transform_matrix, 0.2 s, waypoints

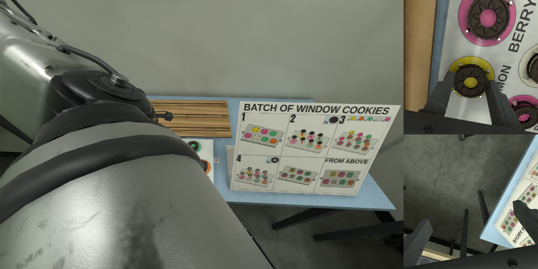R 305 -153 400, 0 0 -100, 0 100 0, 110. L 106 463 33, 0 0 -100, -58 -82 0, 43. Base. Head 57 50. Camera 82 64 500, 35 54 -77, 84 -54 0
right matrix: -1.000 0.000 0.000 0.305 0.000 1.000 0.000 -0.153 0.000 0.000 -1.000 0.400; gripper: 0.110
left matrix: 0.816 -0.578 -0.001 0.106 -0.578 -0.816 -0.002 0.463 0.001 0.002 -1.000 0.033; gripper: 0.043
base: 0.000 0.000 0.000
head: 0.996 0.872

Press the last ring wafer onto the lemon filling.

right matrix: -1.000 0.000 0.000 0.305 0.000 1.000 0.000 -0.152 0.000 0.000 -1.000 0.400
left matrix: 0.815 -0.579 -0.001 0.106 -0.579 -0.815 -0.002 0.463 0.000 0.002 -1.000 0.029; gripper: 0.038
head: 0.994 0.872
